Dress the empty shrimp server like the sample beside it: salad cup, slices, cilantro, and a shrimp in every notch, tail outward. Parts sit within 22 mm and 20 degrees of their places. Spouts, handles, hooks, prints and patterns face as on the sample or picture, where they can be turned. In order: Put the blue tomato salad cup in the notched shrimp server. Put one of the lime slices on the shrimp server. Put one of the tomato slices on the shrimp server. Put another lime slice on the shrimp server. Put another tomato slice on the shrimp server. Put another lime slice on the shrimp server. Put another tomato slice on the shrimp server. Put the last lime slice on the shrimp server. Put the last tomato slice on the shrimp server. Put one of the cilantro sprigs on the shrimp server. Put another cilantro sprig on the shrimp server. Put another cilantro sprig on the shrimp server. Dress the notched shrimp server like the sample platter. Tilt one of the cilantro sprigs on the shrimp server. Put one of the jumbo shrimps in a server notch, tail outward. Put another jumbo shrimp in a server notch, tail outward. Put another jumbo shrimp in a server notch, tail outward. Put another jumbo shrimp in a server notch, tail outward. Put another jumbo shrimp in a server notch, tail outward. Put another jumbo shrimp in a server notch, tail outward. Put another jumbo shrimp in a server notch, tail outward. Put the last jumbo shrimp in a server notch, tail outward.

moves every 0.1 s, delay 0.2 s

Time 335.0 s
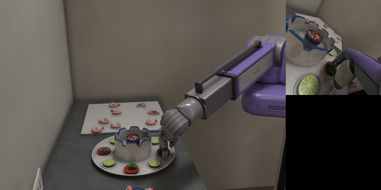C518 R517625467500599516498484599028t515525622i523567623m506569623r491531578l482532570e540574449

Rt500501500i500499500m500500499r500500499l500501500
Rr500499497l500500498
Rt500502500i500498500m500499500l501500498
Rr500499497l501500498
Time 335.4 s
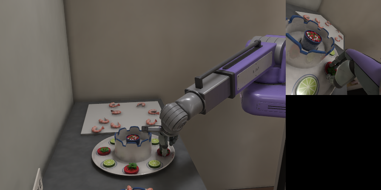C518 R517625467500599510498490599024t515527622i523565623m506567622r491531578l482532570e540572451

R501499501499500500500r500500497
R501499502495500500500i500498500m500498500
R500498503491500500500
R500498505488500500500l501500500
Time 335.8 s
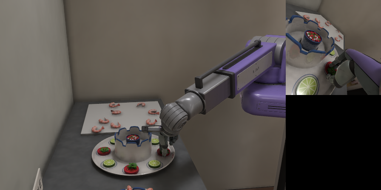C518 R517625467500600509498491600022t516528622i523564623m506566623r491531575l482532568e540571452

R500497505487501500500
R500498504488500500500
R500498503491500500500t500503499i500498500m500498500
R500499502495500500500
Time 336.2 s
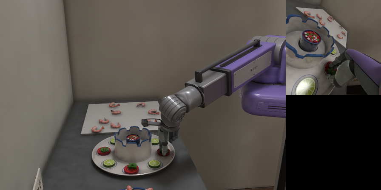C518 R517624468500600492498508600021t516528622i523562623m506565623r492531575l482532567e540567460

hold
hold
R501499501t499502500m500498499
R501499501499500500500
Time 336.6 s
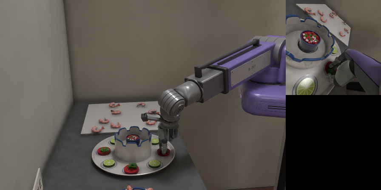C518 R517624468500599488498512599019t516529622i524561623m506565623r492531575l482532567e541566462

R501499503495500500500
R500498504491500500500
R500497505490500500500
R500497504491500500500t500503499i500499500
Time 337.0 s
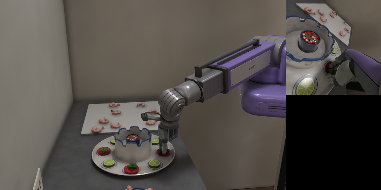C518 R517624468500599484498516599019t515529622i524561623m506564622r492531575l482532567e541565466

R501498503494500500500
Ri500499500m500498500
hold
hold
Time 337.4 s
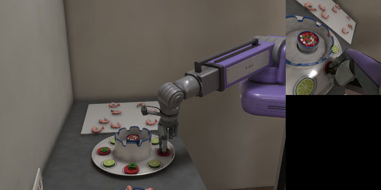C518 R517623469500596474499526596017t515530622i524561623m506564622r492531575l482532567e541563470

R500499501498500500500t501502500i500499500
R500499502497500500500r500499498l501500500
R500499503496500500500
R501499502496500500500l501500499
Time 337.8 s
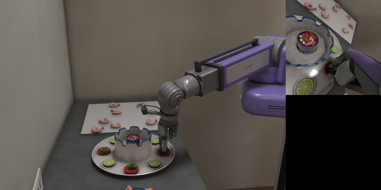C518 R517623469500596472499528596017t515530622i524560622m506563623r492531575l482532567e541563471

R501499502496500500500
R501499502496500500500
R500499503496500500500
R500500503496500500500
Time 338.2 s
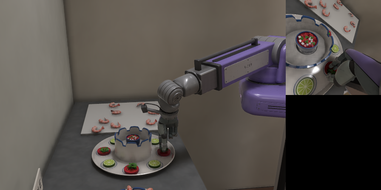C518 R517623470501594467499533594016t516530622i524560622m506563623r492530574l483532566e542562474

R500500502496500500500
R501499502496500500500
hold
hold
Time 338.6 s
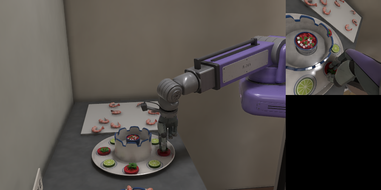C518 R517623470501592462499538592016t516530622i524560622m506563623r492530574l483532566e542562477

hold
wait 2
R500498502496500500500
R500497502493500500500t499502499
R500497502489500500500
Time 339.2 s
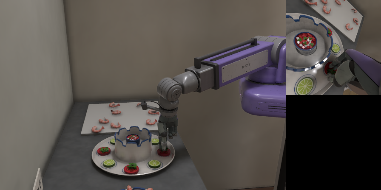C518 R517623470501592460499540592016t516530622i524560622m506563623r492530574l483532566e542561478

R500498500487500500500
R500499500486500500500
R500500500485500500500
R499500500486500500500
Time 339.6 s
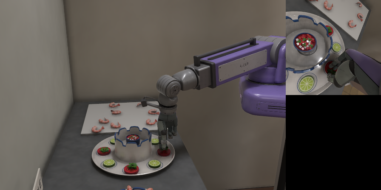C518 R517622470501585447499553585016t515530622i524560622m506563623r492530574l483532566e542561486

R499501500488500500500
R500501500490500500500
R501501501492500500500
hold
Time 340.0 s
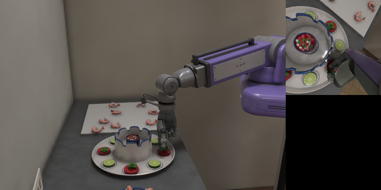C518 R516622469501573432499568573017t515530622i524560622m506563623r492530574l483532566e543562493

hold
hold
R500499503t500501500m500499500
R500499505t499500500m500499500r500500501l499500500
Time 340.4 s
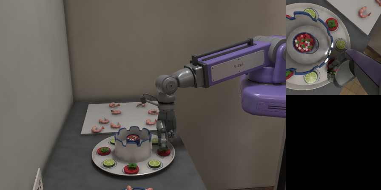C518 R516622469501571429499571571017t515530622i524560622m506563623r492530574l483532566e543562495

R501499506t500499500i500501500m500501500r500500501l500500501
R501499506502500500500t500499500r500500499l501500500
R501499505t500499500i500502501m500502500r500500499l501500500
R500499504503500500500
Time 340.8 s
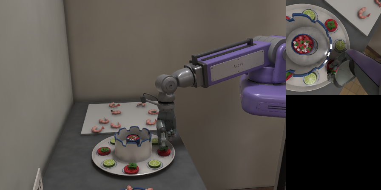C518 R516622471501572430499570572019t515529622i524561623m506564623r492530574l482531566e543562496

hold
Ri500504500r500501502l500501502
Rt500501500r500501503
Rl500501502
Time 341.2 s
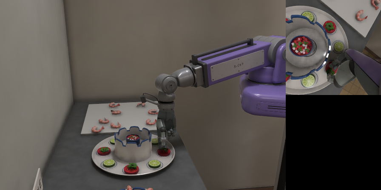C518 R516622472501573432499568573021t515529622i524564623m506566623r492530575l482532566e543562495

Rl500500502
Ri500501500l500500503
Rl500500502
hold
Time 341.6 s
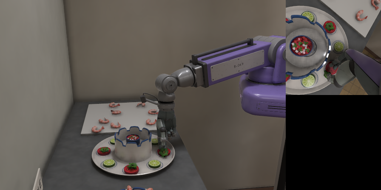C518 R516622472501573432499568573021t515529622i524565623m506566623r492531577l482532569e543562495

hold
Ri500501499
hold
Ri500501500
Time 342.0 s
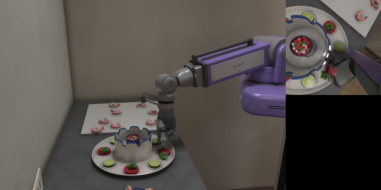C518 R516622472501573432499568573021t515529622i524565623m506566623r492531577l482532569e543562495

Rl500500501
Ri500500501r499500500
hold
R501498500501500500500
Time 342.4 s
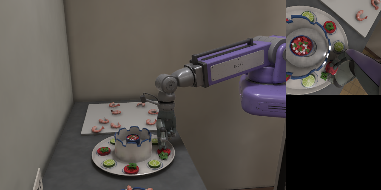C518 R516622472501573432499568573021t515529622i523565623m506566623r492531577l482532570e543562495

R501493500505500500500
R501488500509500501500
R500483499512500501500
R500483499512500500500
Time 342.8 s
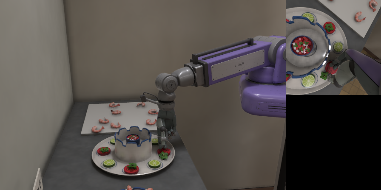C518 R516620472501577437499563577021t515529622i524566623m506566623r491531578l481532570e543560492

R500484499511500500500
R501489500508500500500
R501493500505500500500
hold
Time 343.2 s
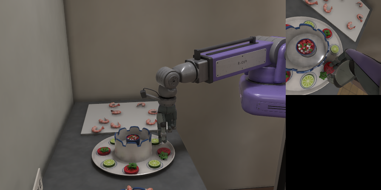C518 R516615472500586449499551586021t515529622i524566623m506566623r491531578l481532570e542555485

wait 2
Ri500501500
Rt500492502i500510501m499494497
Rt499479503i497524500m499484488
Rt500468501i494532497m499477475
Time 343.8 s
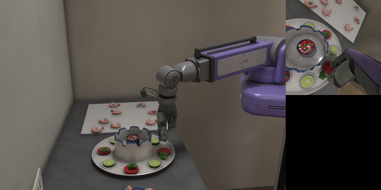C518 R516614471501587450499550587022t515529622i524566623m506565623r491531578l481532570e542554485

Rt501469498i495528495m500478470
Rt501479497i495516495m501488480
Rm501494490
Ri498502499m501498494
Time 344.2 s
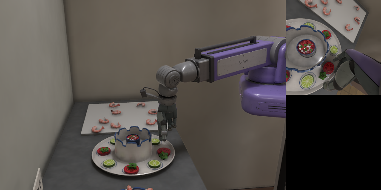C518 R516614471501587450499550587058t515497623i518600620m505540596r491531578l481532570e542554485

Ri499501500
R499494500500499500500t499503500i499498501
R498483500500497501500t500507500i500494502
R490470497501493504500t500510500i500491503
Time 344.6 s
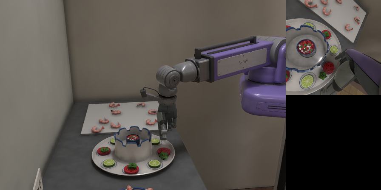C518 R516614471501587450499550587065t515491622i516603618m506537588r491531578l481532570e542554485

R477458492502486507500t500511500i500490503
R463455488504478511500t500511500i500491502
R450459488504471515500t500511500i499490502
R442469491503468517500t500510500i499490501
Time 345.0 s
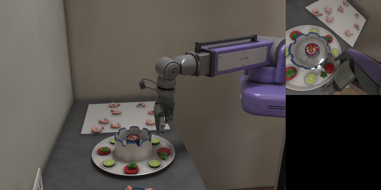C518 R510602469502588452484547587048t515502622i516593621m506537587r491531578l481532570e539543482

R438480496501466518500t500507500i500489501
R439488500499466519500t500506500i500493500
R440494503496466519500t500504500i500494500
R441498504494466519500t500504500
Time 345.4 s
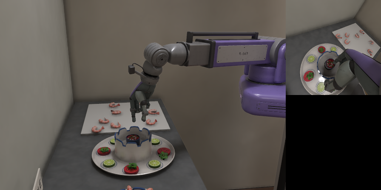C518 R485591466503590456435535568030t515514622i515580623m506537587r491531578l481532570e528538483

R440500505492465518500t500496500i500496500m500499499
R442506506491466517500t500502499i500491499m500499497r500500498l501500499
R445515509489468516500t500499500i500499500m500500499r501500500l501501501
R460528512488469515500t500503500i500502500m500500501
